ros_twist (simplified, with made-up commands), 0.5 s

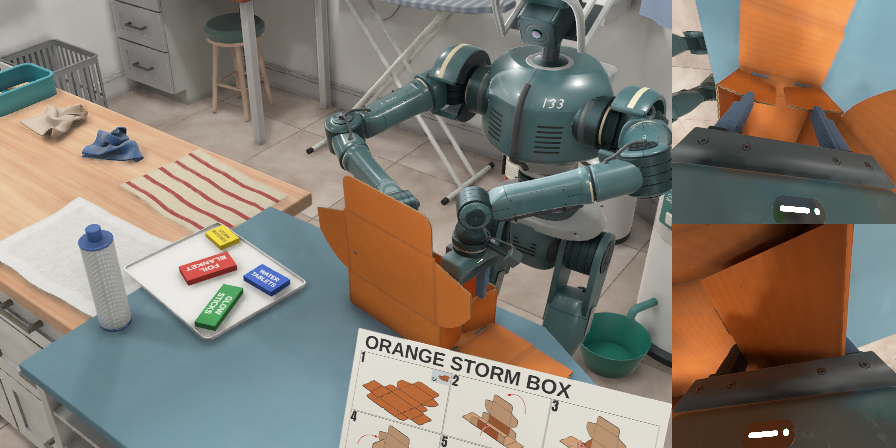R 484 -93 21, -2 -13 -99, -15 -98 13, 85. L 520 115 102, 3 -1 -100, 99 -13 3, 79. Base. Camera 1574 720 1086, -63 -55 -55, -64 77 -4

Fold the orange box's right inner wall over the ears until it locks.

right_twist: {linear: {x: 0.003, y: 0.004, z: 0.021}, angular: {x: 0.03, y: -0.01, z: 0.01}}
right_gripper: {position: 0.110}
left_twist: {linear: {x: -0.001, y: -0.004, z: -0.002}, angular: {x: 0.00, y: 0.00, z: 0.00}}
left_gripper: {position: 0.081}
cmd_vel: {linear: {x: 0.000, y: 0.000}, angular: {z: 0.000}}
